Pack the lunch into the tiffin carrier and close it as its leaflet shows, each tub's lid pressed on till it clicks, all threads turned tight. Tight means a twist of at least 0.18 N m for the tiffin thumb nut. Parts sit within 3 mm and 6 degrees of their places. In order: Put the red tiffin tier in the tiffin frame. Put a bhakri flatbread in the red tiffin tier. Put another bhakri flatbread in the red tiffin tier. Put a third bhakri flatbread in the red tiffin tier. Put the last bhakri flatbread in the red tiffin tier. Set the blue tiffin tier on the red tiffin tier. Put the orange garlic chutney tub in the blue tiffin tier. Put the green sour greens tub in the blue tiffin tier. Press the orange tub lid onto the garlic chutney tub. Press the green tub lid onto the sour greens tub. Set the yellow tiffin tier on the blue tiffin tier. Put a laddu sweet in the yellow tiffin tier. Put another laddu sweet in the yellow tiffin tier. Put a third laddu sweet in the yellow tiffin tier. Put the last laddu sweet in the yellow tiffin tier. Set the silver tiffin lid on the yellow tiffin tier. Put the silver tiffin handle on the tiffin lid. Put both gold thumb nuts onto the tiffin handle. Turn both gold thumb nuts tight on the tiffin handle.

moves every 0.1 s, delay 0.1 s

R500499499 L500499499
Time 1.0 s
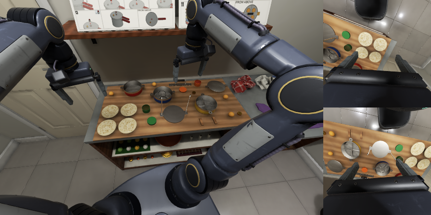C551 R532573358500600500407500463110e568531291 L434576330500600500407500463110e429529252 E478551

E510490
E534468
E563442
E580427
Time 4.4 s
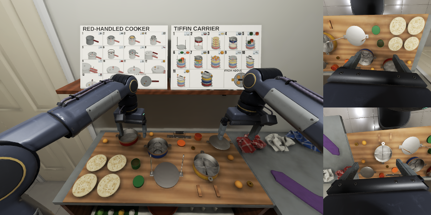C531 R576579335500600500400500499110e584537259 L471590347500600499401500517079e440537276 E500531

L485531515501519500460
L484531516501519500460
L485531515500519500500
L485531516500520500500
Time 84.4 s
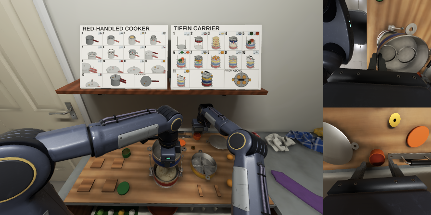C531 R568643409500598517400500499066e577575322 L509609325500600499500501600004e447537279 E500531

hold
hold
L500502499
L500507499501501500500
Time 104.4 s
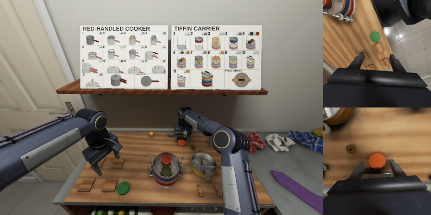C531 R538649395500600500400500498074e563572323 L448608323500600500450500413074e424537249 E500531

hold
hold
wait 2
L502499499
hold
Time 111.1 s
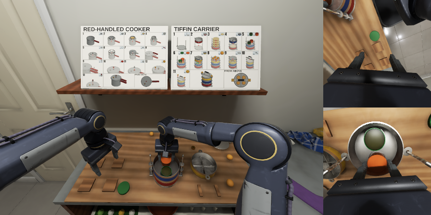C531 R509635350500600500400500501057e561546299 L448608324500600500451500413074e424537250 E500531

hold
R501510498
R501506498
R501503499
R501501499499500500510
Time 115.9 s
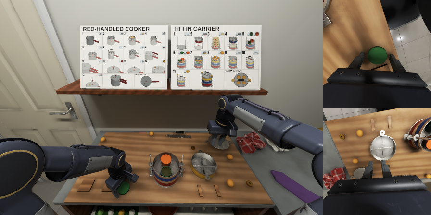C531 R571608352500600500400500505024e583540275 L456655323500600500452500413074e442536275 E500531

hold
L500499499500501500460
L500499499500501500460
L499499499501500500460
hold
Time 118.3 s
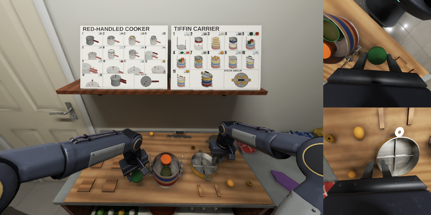C531 R579640351499600500400500504024e586544282 L479631327500600500414500449057e442534269 E500531

L538488506500519499500
L540491507500519500500
L541493508500519500500
L540494508500519500500
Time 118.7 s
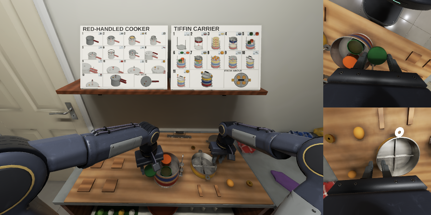C531 R579640351500600500400500504024e585544282 L495626330500600500403500475057e451535276 E500531

L535496506500518499500
L524498504500514499500
L514499502500510499500
L506499501
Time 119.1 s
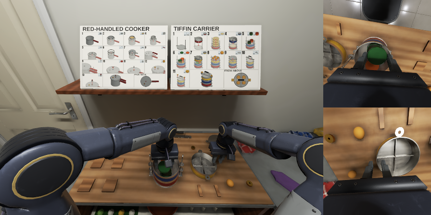C531 R578640351500600500400500504024e585544282 L508624333500600500400500498057e457537281 E500531

hold
hold
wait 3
L498500499
hold
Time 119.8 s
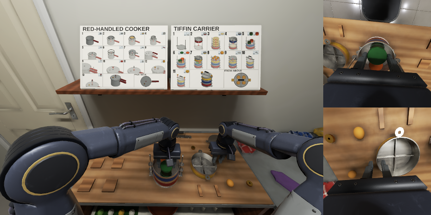C531 R579640351499600500400500504024e585544282 L509624333501600500400501500057e457537281 E500531

hold
L499499499
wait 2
L500504498
L500509497501501501500
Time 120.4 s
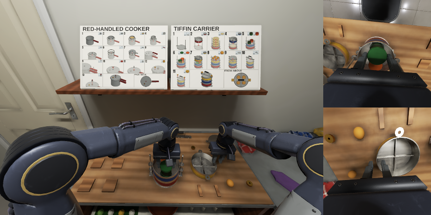C531 R579640351500600500400500504024e585544282 L509625333501600500400501500057e457537281 E500531

L500515498
L500517499500500500500
L499514499
L499509499
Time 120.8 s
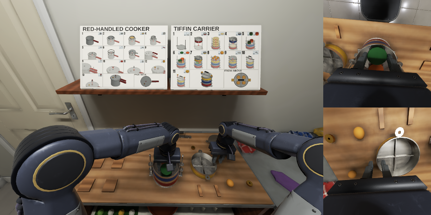C531 R579640351499600500400500504024e585544282 L509632333500600500400500501057e459538283 E500531

L499505499
L499504499
L499504499
L499504499
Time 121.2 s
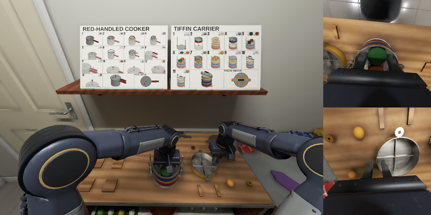C531 R579640351499600500400500504024e585544282 L509633333500600500400500501057e460539284 E500531

L499503499
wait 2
L499504499
L499508499
L499511499
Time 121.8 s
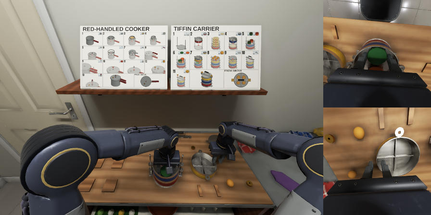C531 R579640351500600500400500504024e585544282 L509634333500600500400500501057e460539284 E500531

R500500500 L499514499
hold
L499514499
hold
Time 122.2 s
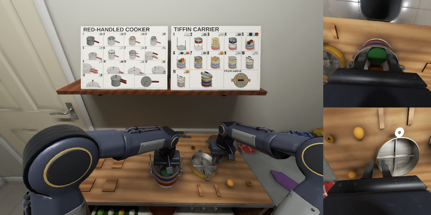C531 R579640351500600500400500504024e586544283 L509635334500600501400500501057e460539285 E500531

hold
L499510499
L499506499
L499503499
L499500499500500500510
L499500499500500500509
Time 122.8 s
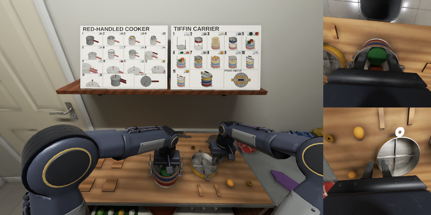C531 R579640351500600500400500504024e585544283 L509634333500600500400500501057e460539284 E500531

hold
hold
hold
hold
hold
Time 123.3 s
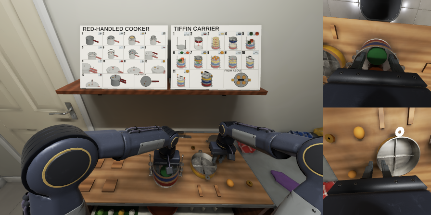C531 R579640351499600500400500504024e585544282 L509635333500600500400500501066e460539284 E500531

hold
R499504499500500499500e503503503 L499488499
R499509500 L499477499
R499514500 L499469498500502500500
R499516499 L495469498500504500500
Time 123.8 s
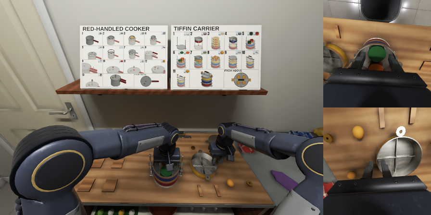C531 R579643351500600500400500504024e586545283 L509629333500600500400500501066e459538282 E500531

R499516499 L481475497500508500500
R499512499501500500476 L466483497500511500481
R499506499 L455488500500513500500
L450489504500513500500
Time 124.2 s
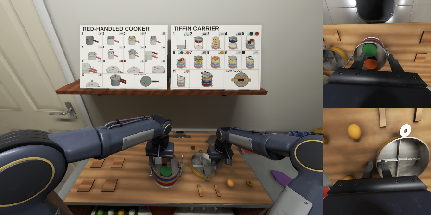C531 R578649351500600500400500504024e587546286 L497618333500600500401500517066e448536276 E500531

L449489510500513500500
L449489515500513500500
L451489519500513500500
L453489521500513501500
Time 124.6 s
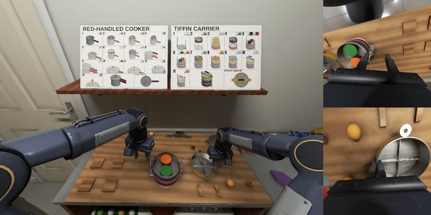C531 R579649351500600500400500504004e587546286 L476614338501600500406501535047e438536272 E500531

L455489524500513501500
L457490526500512500500
L459490527500511500500
L462491526501510501500
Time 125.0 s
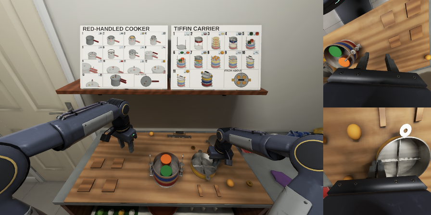C531 R579649351500600500400500504004e587546286 L457610349501600500414501551047e435537275 E500531

L470493521501509501500
L480495514500508500500
L490497507
hold
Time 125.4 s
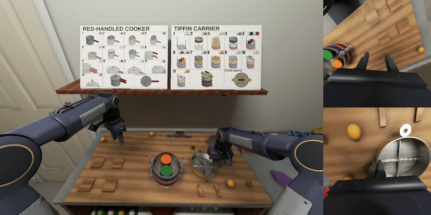C531 R579649351500600500400500504004e587546286 L448607356501600500420501560047e435539279 E500531

hold
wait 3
L501499499
hold
hold
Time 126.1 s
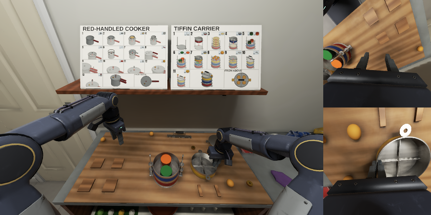C531 R579649351500600500400500504004e587546286 L448607356500600500420500560047e435539279 E500531

L500500499
hold
R500498499
R500488499
R499475499500498500500
R496460501500492500500
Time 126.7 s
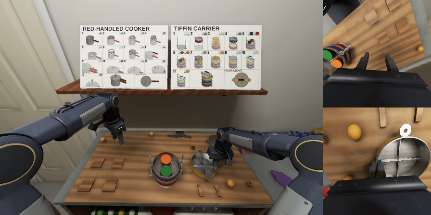C531 R579646351501600500400501504004e586545284 L448608356500600500420500560047e435539279 E500531

R493450502500486500500
R488445503500483500500
R484446503500483501500
R480449504500482500500
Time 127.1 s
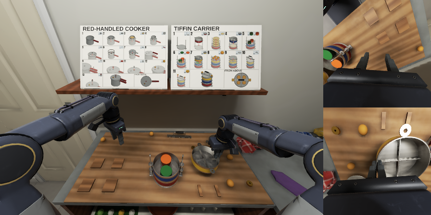C531 R576629352501600500401501487004e585542279 L448608356500600500420500560047e435539279 E500531

R476453505500482500500
R472460505500482500500
R469467504500482501500
R466474503500481500500
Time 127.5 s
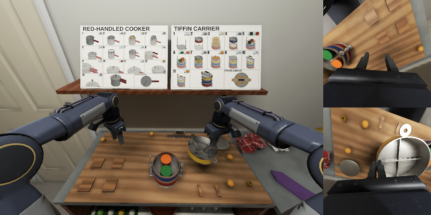C531 R564607354501600500409501458004e582541278 L448608356500600500420500560047e435539279 E500531

R466482502500481500500
R466488501500482500500
R465490501500482501500
R465493500500481501500
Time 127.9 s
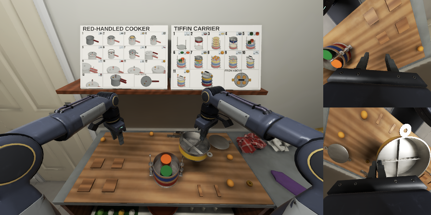C531 R550600355501600500424501435004e579542283 L448608356500600500420500560047e435539279 E500531

R465495501500481501500
R464496501500481500500
R465497501500482500500
R464499501500482501500
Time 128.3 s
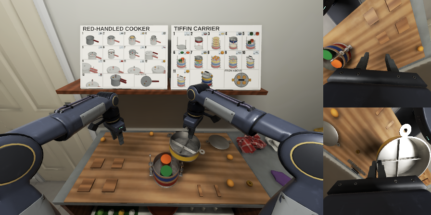C531 R537598356501600500442501419004e576542287 L448608356500600500420500560047e435539279 E500531

R463500502500481501500
R463501502500481500500
R464503501500481500500
R468505501500482501500
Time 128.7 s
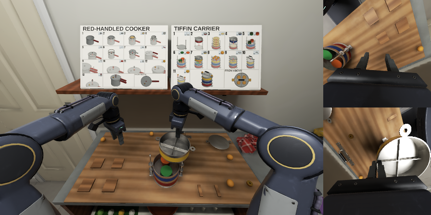C531 R520599357501600501470501405004e567545296 L448608356500600500420500560047e435539279 E500531

R473506501500482501500
R482510500500484500500
R490515499500486500500e499507511
R497519499
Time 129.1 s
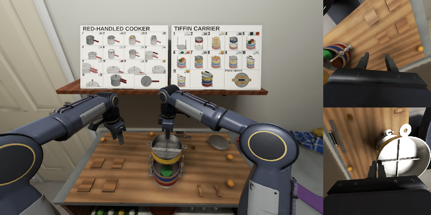C531 R510603357500600501494501400004e564548300 L448608356500600500420500560047e435539279 E500531

R500520500499497500500
R501513499
hold
hold
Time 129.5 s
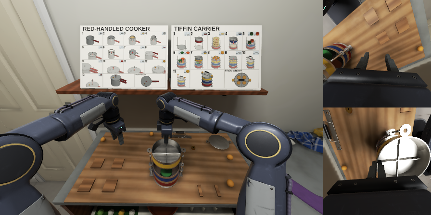C531 R509610357500600500500500400004e565549302 L448608356500600500420500560047e435539279 E500531

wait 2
R500499499
R500501499
R501505499500501500500
R502509500500502500500
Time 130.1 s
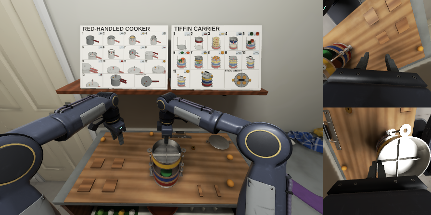C531 R509610357500600500499500400004e565549302 L448608356500600500420500560047e435539279 E500531

R501513500
R500514499
R501512498
R501509498
